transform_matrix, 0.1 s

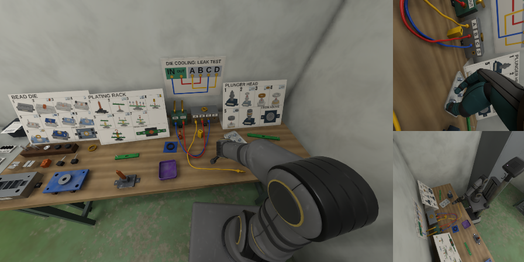R 419 18 84, 6 -48 -87, 98 22 -5, 13, tips 12 21 105, 13 57 105, 6 37 62. Base. Head 3 47. Camera 18 164 660, 68 4 -74, 6 -100 0
matrix: -0.213 0.975 0.063 0.419 0.849 0.216 -0.481 0.018 -0.483 -0.049 -0.874 0.084; gripper: 0.013; thumb: 0.012 0.021 0.105; index: 0.013 0.057 0.105; middle: 0.006 0.037 0.062
base: 0.000 0.000 0.000
head: 0.060 0.827

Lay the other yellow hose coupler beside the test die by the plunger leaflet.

matrix: -0.045 0.998 -0.046 0.391 0.866 0.016 -0.499 0.001 -0.497 -0.062 -0.865 0.081; thumb: 0.012 0.020 0.105; index: 0.012 0.058 0.105
